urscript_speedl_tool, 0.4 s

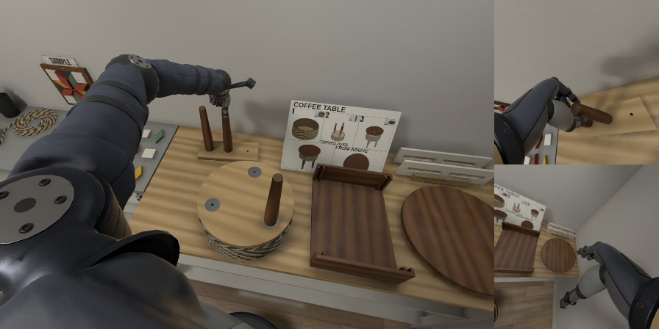R 478 192 54, 0 100 0, 60 0 80, 96, tips 15 -12 123, 21 106 124, 4 106 125, -13 107 122, -28 104 102. L -88 597 742, 0 100 0, 17 0 -98, 15, tips 15 -23 125, 15 -63 127, 6 -44 74, -10 -40 66, -21 -39 59. Base. Head 37 52. Camera 1642, 0 78 62, 100 0 0

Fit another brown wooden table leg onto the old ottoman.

speedl(in_tool([0.000, 0.000, 0.000, 0.00, 0.00, 0.00]), a=5) # right
rq_move(0) # right
set_thumb([0.000, 0.000, 0.000]) # right
set_index([0.000, 0.000, 0.000]) # right
set_middle([0.000, 0.000, 0.000]) # right
set_ring([0.000, 0.000, 0.000]) # right
set_little([0.000, 0.000, 0.000]) # right
speedl(in_tool([0.000, 0.000, 0.000, 0.00, 0.00, 0.00]), a=5) # left
rq_move(255) # left
set_thumb([0.010, -0.086, -0.035]) # left
set_index([0.018, 0.082, -0.043]) # left
set_middle([0.000, 0.001, -0.006]) # left
set_ring([0.000, 0.000, -0.008]) # left
set_little([0.000, -0.002, -0.007]) # left
set_base([0.000, 0.000, 0.000])
set_head([0.00, 0.00])
